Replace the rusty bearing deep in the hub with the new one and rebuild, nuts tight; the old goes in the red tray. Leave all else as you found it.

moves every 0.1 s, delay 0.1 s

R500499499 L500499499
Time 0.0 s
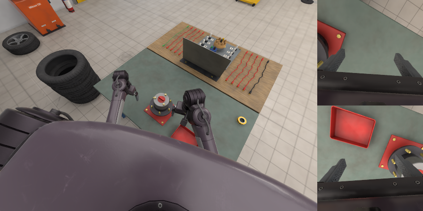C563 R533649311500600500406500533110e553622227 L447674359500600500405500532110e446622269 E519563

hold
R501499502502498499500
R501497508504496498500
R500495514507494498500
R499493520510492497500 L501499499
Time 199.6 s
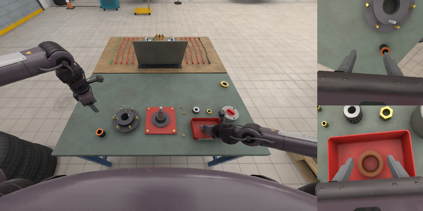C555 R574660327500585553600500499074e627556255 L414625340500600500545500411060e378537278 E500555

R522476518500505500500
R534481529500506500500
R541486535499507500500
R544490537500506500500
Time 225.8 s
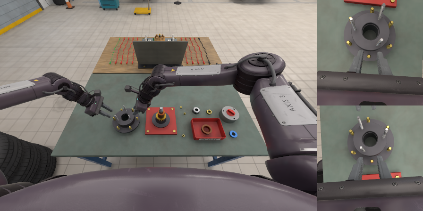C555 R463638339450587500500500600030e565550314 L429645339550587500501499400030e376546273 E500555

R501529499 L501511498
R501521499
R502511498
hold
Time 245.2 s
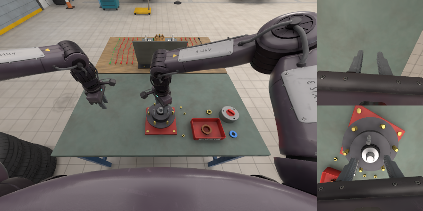C555 R502628341500600500448500585062e563530311 L427625342500600500509500400030e386530285 E500555

R513479501500513500500
R528493504500518500500
R542502507500522500500
R553511508500523500500
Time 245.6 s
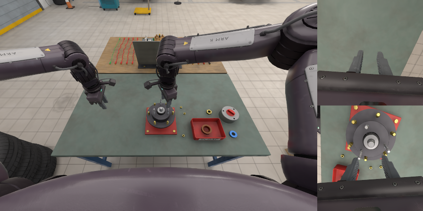C555 R510621343500600501468499595044e570525309 L427625342500600500509500400030e386530285 E500555

R558516509500523501500
R558519509500522500500e535511489
R557520509500520500500e529511489
R555521509500519500500e527513489
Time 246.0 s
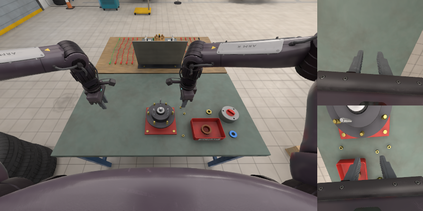C555 R534628347500600500501500600042e586529304 L427625342500600500509500400030e385530285 E500555

R556523509500520500500
R555525509500519500500
R554527509500519500500
R553528509500520499500
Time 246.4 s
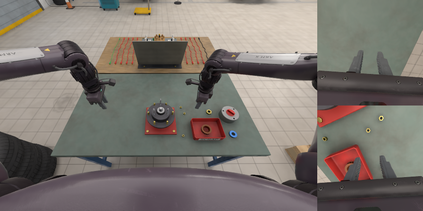C555 R559639352499600500531501595042e598536299 L427625342500600500509500400030e385530285 E500555

R552530508501521499500
R547531507501521500500
R540532506500521500500e503526500
R526528504500517500500e499525503
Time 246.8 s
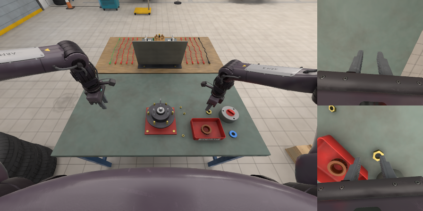C555 R580653356500600500559500581042e604544295 L427625342500600500509500400030e385530285 E500555

R514521501501513500500
R504510500501507499500
R500502499
hold
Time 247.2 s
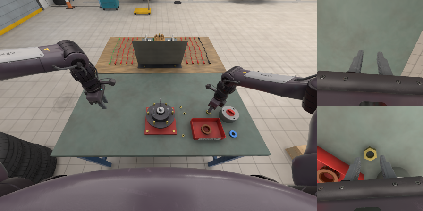C555 R586660357500600500572500570042e604551295 L427625341500600500509500400030e385530285 E500555

hold
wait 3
R499499499
hold
R499499499
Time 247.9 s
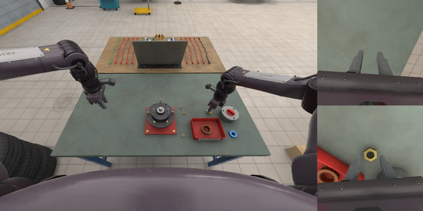C555 R586660357500600500571500570042e604551295 L427625342500600500509500400030e385530285 E500555

hold
hold
R500509499500501501500
R500519500
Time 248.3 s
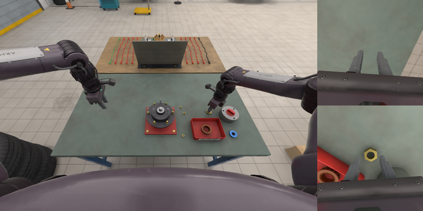C555 R586661357500600500572500570042e604551296 L427625342500600500509500400030e385530285 E500555

R501520500
R500515500
R500508499
hold
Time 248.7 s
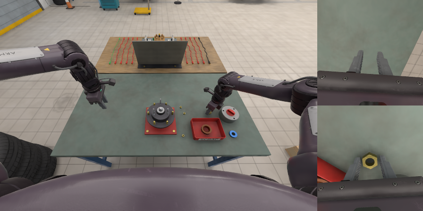C555 R586669357499600500572501569042e601556297 L427625342500600500509500400030e385530285 E500555

hold
R499499498500500500460
R500499499500500500460
R500499499500500500460
hold
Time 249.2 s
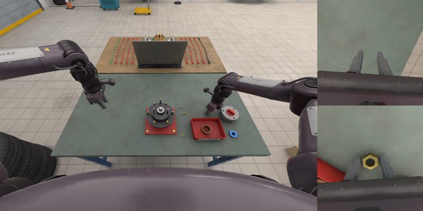C555 R586669357499600500572501569042e601556297 L427625342500600500509500400030e385530285 E500555

R500499499500500500464
hold
hold
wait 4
R499487498501497500500
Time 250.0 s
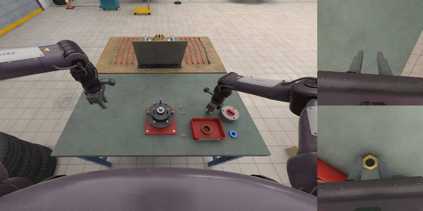C555 R586669357499600500572501569031e601556297 L427625342500600500509500400030e385530285 E500555

R495475498501492500500
R484464496500483500500
R471459493499475499500
R460458491500472499500
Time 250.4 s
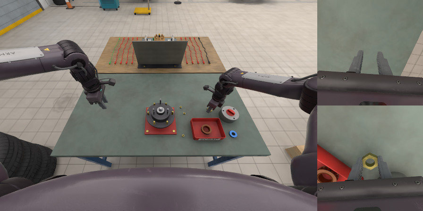C555 R582660357499600501562500579031e603550296 L427625341500600500509500400030e385530285 E500555

R453461490500472500500
R450464489499472500500
R448467489499473500500e479479513
R446470489500474501500e475479514
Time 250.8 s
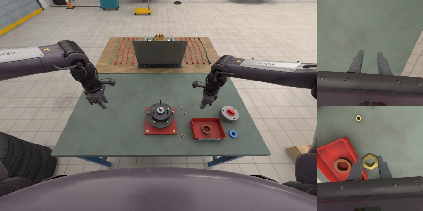C555 R563642353500600500523499597031e601540297 L427625342500600500509500400030e385530285 E500555

R445472489500474501500e473482514
R445474488500474500500e471485514
R445475488500474500500
R444477488500473500500
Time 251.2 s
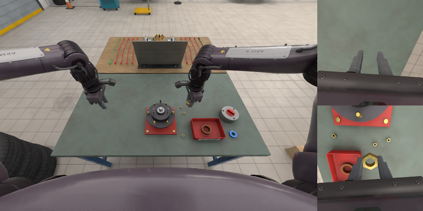C555 R539631349500600501483499599031e591532303 L427625342500600500509500400030e385530285 E500555

R443479488500471500500
R443482488500468500500
R446487489499467501500
R460497492500469501500
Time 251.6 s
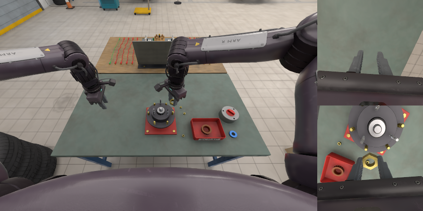C555 R514622344501600500442500581031e574526308 L427625342500600500509500400030e386530285 E500555

R477508495500475501500
R491517497500486501500
R499520498500495500500
R501513499
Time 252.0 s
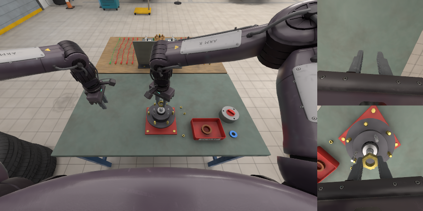C555 R502624342500600500416500555031e564526310 L427625342500600500509500400030e386530285 E500555

hold
hold
hold
hold
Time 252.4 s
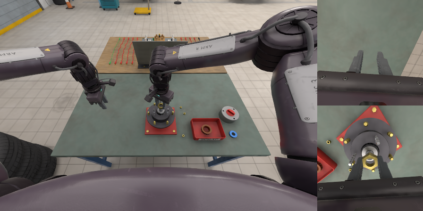C555 R501628342500600500416500554031e562528311 L427625342500600500509500400030e386530285 E500555

hold
R503499499
hold
hold
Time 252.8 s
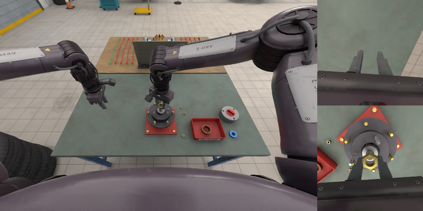C555 R502628342500600500416500554031e563527311 L427625342500600500509500400030e386530285 E500555

hold
R501504498
R502509498
R502512499
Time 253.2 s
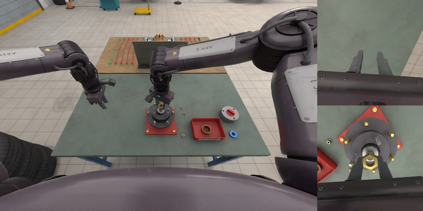C555 R502629341500600500416500554031e563528311 L427625342500600500509500400030e386530285 E500555

R501511499
R501509499
R501507499500504500500
R501504499500523500500
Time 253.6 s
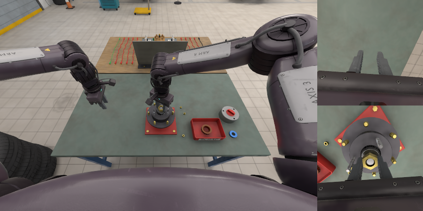C555 R502634341500600500416500555031e562531312 L427625342500600500509500400030e386530285 E500555

R502501499501544500500
R502501499501553500500
R502501499501555500500
R502501499501556500500e502513502
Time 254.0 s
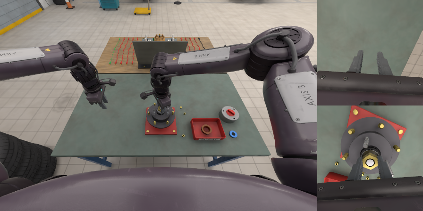C555 R502634341500600500465500594031e564536312 L427625342500600500509500400030e386530285 E500555

R502501499501556500500e498505501
R502501498501555500500e497499500
R502501498501555500500e498500500
R502501498500556499500e497503501
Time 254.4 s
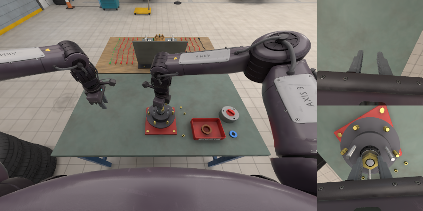C555 R502634342499600500546500589031e565538313 L427625342500600500509500400030e386530285 E500555

R502501498500556499500e497504501
R502501498500556499500e497499500
R502501498500555499500
R502501498500555499500e496502501
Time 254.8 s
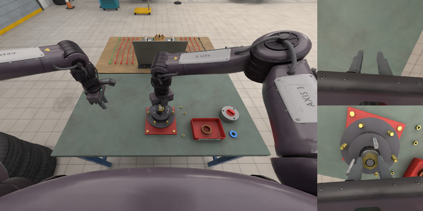C555 R502634342499600500597501525031e565538313 L427625342500600500509500400030e386530285 E500555

R502501498500555499500e495500501
R502501498500555499500e497498500
R501501498500555499500e495503501
R501501498499555499500e496503501
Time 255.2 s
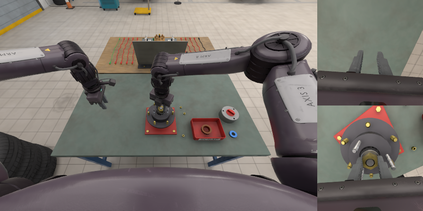C555 R502634342499600501583501445031e565538313 L427625342500600500509500400030e386530285 E500555

R501501498499554500500e497498500
R501501498499554500500e497500500
R501501498499555500500e497503501
R501501498499555500500e498504501
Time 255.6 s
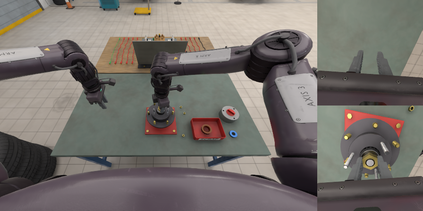C555 R502634342500600501516501401031e565537313 L427625342500600500509500400030e386530285 E500555

R501501498499555500500e496501501
R501501498499555500500e497504501
R501501498500555500500e499501500
R501501499500554500500
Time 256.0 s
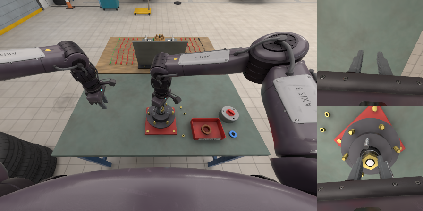C555 R502635342500600501437501422031e565538313 L427625342500600500509500400030e386530285 E500555

R501501499499551500500e502509501
R501501499500532501500
R501501499500511501500
hold
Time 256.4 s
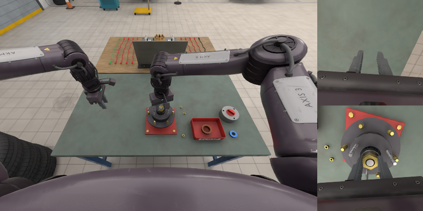C555 R502634342500600500405500470031e565540313 L427625342500600500509500400030e386530285 E500555

hold
R501501499500500500511
hold
hold
hold
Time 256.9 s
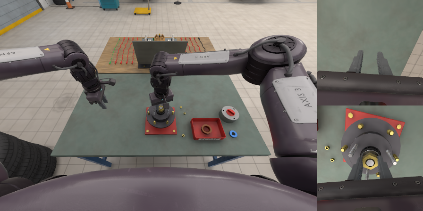C555 R502634342500600500404500471035e565540313 L427625342500600500509500400030e386530285 E500555

hold
hold
R501498499500487501500
R501498499500464501500
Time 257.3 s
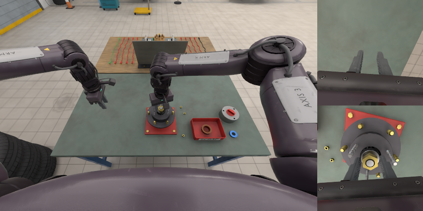C555 R502635341500600500404500471042e565540313 L427625342500600500509500400030e386530285 E500555

R502499499500448500500e493486499
R501500498500443500500
R500499498500443500500
R501499499500442500500e491485498
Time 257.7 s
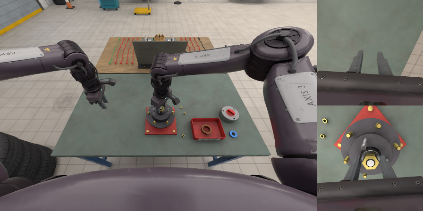C555 R502635341500600500444500417042e564535312 L427625342500600500509500400030e386530285 E500555

R502499500500442500500
R501499499500443500500
R501499498500443500500e489485496
R501499499500443501500
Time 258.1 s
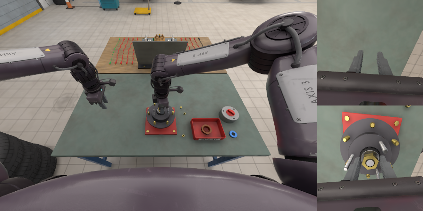C555 R502635341500600500528500404042e561529311 L427625342500600500509500400030e386530285 E500555

R501499499500443501500
R501499499500443500500e493493498
R501499499500443500500e496499500
R501499499500442500500e499502501
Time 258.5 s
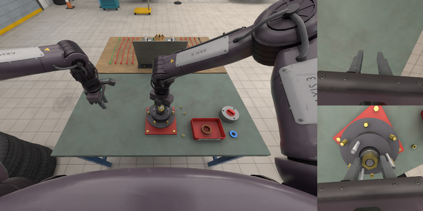C555 R502635341500600500592500460042e557523310 L427625342500600500509500400030e386530285 E500555

R501499499500442501500e499500500
R501499499500443501500e498500500
R501499499500443500500e498502501
R501499498500443500500e500503501
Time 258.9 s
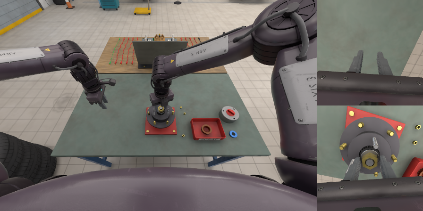C555 R502635342500600500590500544042e557523309 L427625342500600500509500400030e386530285 E500555

R501499498500443500500e499503501
R501499499500443500500e498501500
R501499499500442501500e498500500
R501500499500442501500e498500500
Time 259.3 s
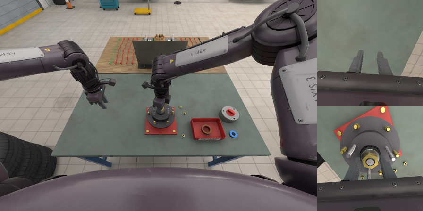C555 R502634341500600500524500597042e557523309 L427625342500600500509500400030e386530285 E500555

R501499499500443500500e497500500
R501499499500443500500e498502501
R501499499500456500460
R502500499500479500460
